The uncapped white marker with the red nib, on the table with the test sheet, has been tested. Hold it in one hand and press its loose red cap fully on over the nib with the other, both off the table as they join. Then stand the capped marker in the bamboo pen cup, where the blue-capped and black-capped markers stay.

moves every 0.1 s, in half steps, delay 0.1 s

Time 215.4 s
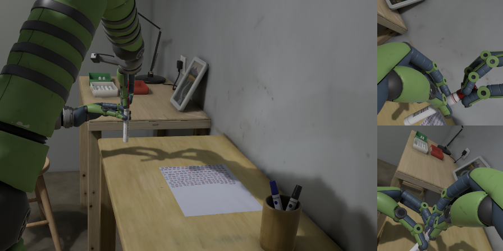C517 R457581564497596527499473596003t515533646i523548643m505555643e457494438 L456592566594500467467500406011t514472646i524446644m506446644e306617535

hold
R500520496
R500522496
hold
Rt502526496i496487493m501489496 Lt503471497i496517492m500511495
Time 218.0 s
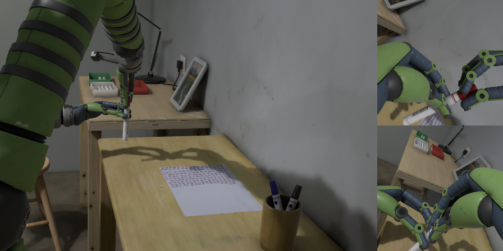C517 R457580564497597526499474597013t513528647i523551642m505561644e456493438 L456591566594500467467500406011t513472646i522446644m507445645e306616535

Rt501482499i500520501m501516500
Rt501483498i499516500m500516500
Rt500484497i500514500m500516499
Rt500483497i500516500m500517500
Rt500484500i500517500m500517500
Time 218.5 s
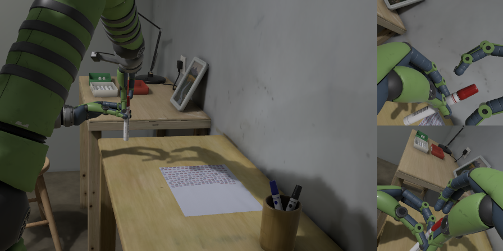C517 R457580564497597526499474597067t515501645i523581643m506585644e456493438 L456591566594500467467500406011t513472646i522446644m507445645e306616535

Rt500483499i500517500m500517500
Rt500483497i500517500m500514500
Rt500486496i500512500
hold
hold
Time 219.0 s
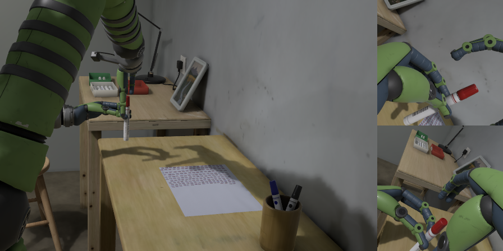C517 R457580564497597526499474597118t515476642i523608644m506610644e456493438 L456591566594500467467500406011t513472646i522446644m507445645e306616535

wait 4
R499496497 Lt505471497i498517492m499512494
hold
R499486497 L499496497
R502476497
R500462496503502499500
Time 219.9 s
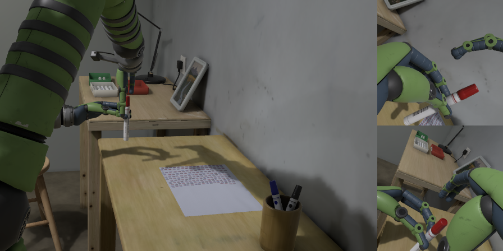C517 R457580564497597526499474597118t515473641i523610644m506611644e456493438 L456591566594500467467500406011t513472646i523446644m506445645e306616535

R502454494503504499500
R498462489507508497500
R497476486509512496500
R496494483513514499500 L501498498493500503500
R496502483513514499500 L501498498484500506500
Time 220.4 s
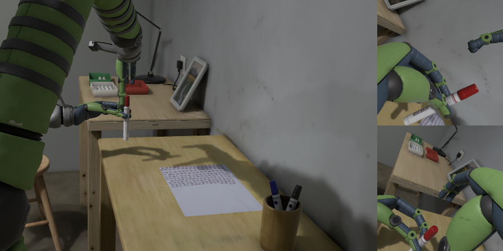C517 R457573563499596529502471596118t515473641i523610644m506611644e452490434 L456591566594500467467500406011t513472646i523446644m506445645e306616535

R496506483513514499500 L501498498475500510500
R495504482514514497500 L500496496466502512500
R495504482513516499500 L500494496463502514500
R496504481514516497500 L500492496460502515500
R495506482511516498500 L501494498460502518500e497432519
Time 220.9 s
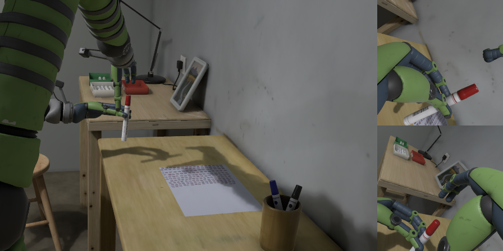C517 R456573560503592538512462592118t515473641i523610644m506611644e447487431 L456591566594500466467480408011t513472646i523446644m506445645e305608538

R495508482511514498500 L501494498459502516500
R494508484511514498500 L501494498460502518500
R496506483514514497500 L501494498462502516500
R496506483514516497500 L501492498462502516500
R495506482514516497500 L499494497460502515500e511462509
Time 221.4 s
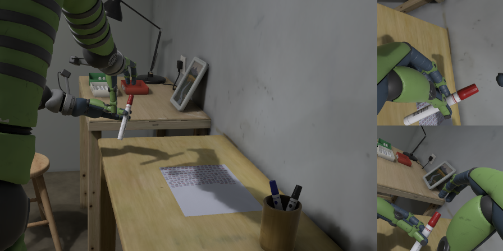C517 R455575557509588546521453586118t515473641i523610644m506611644e441486429 L456590566594501465470450419011t513472646i523446644m506445645e304595541

R495506482513516499500 L499494497459502516500
R496506483511514498500 L499494497462502516500
R495506485511512498500 L501492498465502514500
R497504486508512498500 L501494498471502512500
R498504489508510498500 L502496497477502509500
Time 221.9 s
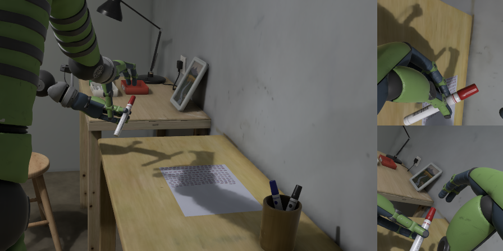C517 R454576555516584552529445578118t515473641i523610644m506611644e436486429 L456589566593500464476426438011t513472646i523446644m506445645e307587543

R498500492 L500496496484500506500
L499498497491500504500
hold
L501498498
hold
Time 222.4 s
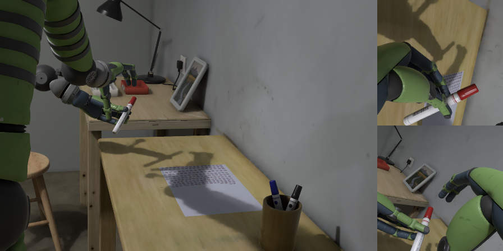C517 R454577553519582555532442575118t515473641i523610644m506611644e434486430 L456589565593500463479418447011t513472646i523446644m506445645e308586544

hold
Rt500499499i500502499
Rt500493497i500508496m500504498
Rt500485491i500516490m500512492
Rt501482488i500519487m500515489
Rt501483486i500514489m500517487
